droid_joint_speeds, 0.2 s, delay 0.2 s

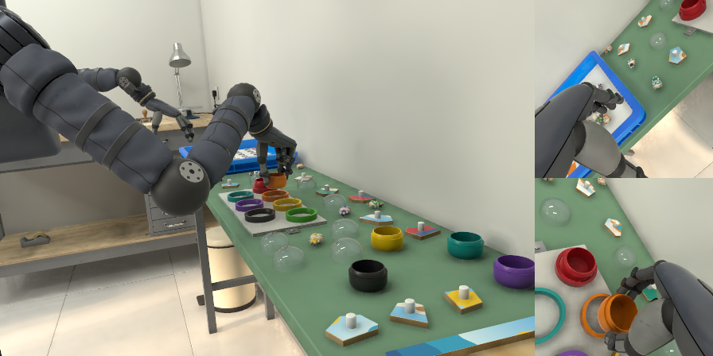R joints 39 26 -37 101 32 -81 21, 586 -122 64, 0 0 -100, 94 34 0, 47, tips 15 15 124, 24 77 125, 6 77 125, -10 42 56, -22 42 51. L joints 68 82 -74 122 73 -52 19, 470 310 134, 0 0 -100, -91 42 0, 96, tips 15 12 123, 21 -106 124, 4 -106 125, -13 -107 122, -28 -104 102. Torso joints 665. Base. Camera 63 -1027 301, 47 85 -22, 86 -50 -8

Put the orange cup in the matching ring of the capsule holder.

[0.00, 0.00, 0.00, 0.00, 0.00, 0.00, 0.00, 0.66, 0.000, 0.000, 0.000, 0.000, 0.000, 0.000, 0.000, 0.000, 0.000, 0.000, 0.000, 0.000, 0.000, 0.000, 0.000, 0.00, 0.00, 0.00, 0.00, 0.01, 0.01, -0.01, 0.00, 0.000, 0.000, 0.000, 0.000, 0.000, 0.000, 0.000, 0.000, 0.000, 0.000, 0.000, 0.000, 0.000, 0.000, 0.000, 0.000, 0.000, 0.000, 0.00]
